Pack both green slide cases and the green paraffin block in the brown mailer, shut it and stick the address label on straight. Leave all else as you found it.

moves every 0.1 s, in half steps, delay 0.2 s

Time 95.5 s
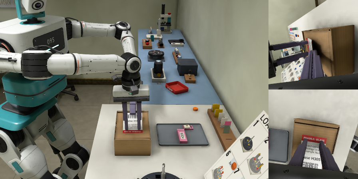C526 R499651470504600500400504500036e430572437 L499646490500544410500590544000e484591620

R500508500
hold
hold
L500500500500500500515
hold
hold
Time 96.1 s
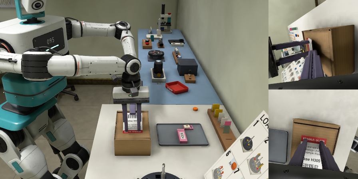C526 R499651470504600500400504500036e430572437 L499646490501544410501590544000e484591620

hold
hold
hold
hold
hold
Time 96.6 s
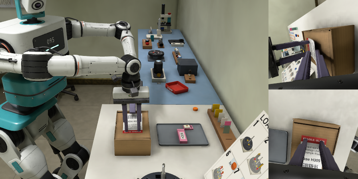C526 R499651470504600500400504500036e430572437 L499646490500544410500590544015e484591620

L501500516
L500498533
L501490547
R500504502 L501480555
R501490506 L499466565e470486563
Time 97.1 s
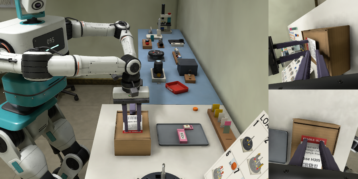C526 R499651470504600500400504500036e430572437 L499645496501544410500590544015e482592626

R501478514e502482508 L498454574e461478571
R500480539 L499448580e455482570
R499496559 L500450582
R501516545 L500456582
R501526516 L498460574
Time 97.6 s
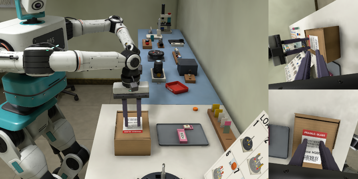C526 R499649479504600500400504499036e432569441 L499632519501544410500590544015e470587645

R500518500 L498474543
R500504500 L499490515
R499490504
R498478513
R500480539
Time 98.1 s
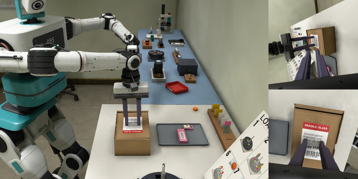C526 R499651480504600500400504500036e433570442 L498627527500544410500590544015e462586653

R499496559
R500516543
R501526514
R500520500
hold
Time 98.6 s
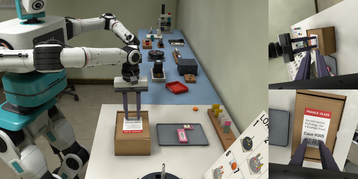C526 R499651490504600500400504500036e436571447 L499627527500544410500590544015e463586653

hold
hold
hold
R496474491504498499540 L500502500500500500540
R489442478508498498540 L500500500500500500540
R480432451516500497540 L500498498500500500540
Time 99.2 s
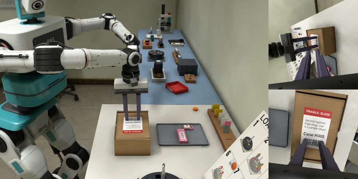C526 R498647488504600502400504499036e435570446 L499627527500544410500590544015e463586653

R468442431524498495540 L500498498500500500540
R463450418529496494526 L500502498500500500540
R463450418529498494500 L500500500500500500540
R463450418530498496500 L500500502500500500535
R463450418530496496500e422510444
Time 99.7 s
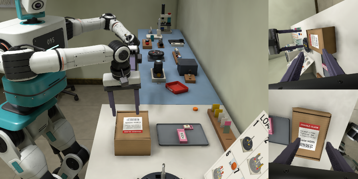C526 R489632469509596526400510499090e416568424 L498627527500544410500590544057e463586653

R463452418527498495500
R465454425526498495500
R479472455516498497500
R495492485
R500500500500500502500
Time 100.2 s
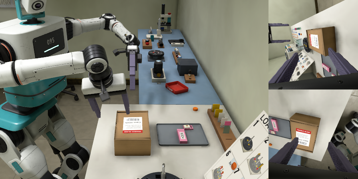C526 R481621451513588545401515499090e399572412 L498627527500544410500590544090e463587653

hold
hold
hold
hold
hold
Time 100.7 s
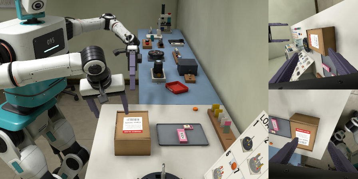C526 R481621451512588546401514499090e399572413 L498627527500544410500590544090e463587653

hold
hold
hold
hold
hold
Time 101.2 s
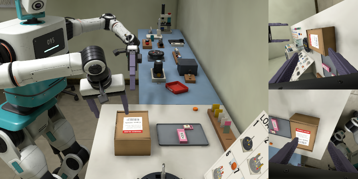C526 R481621451512588546401514499090e399572413 L498627527500544410500590544090e463587653

done
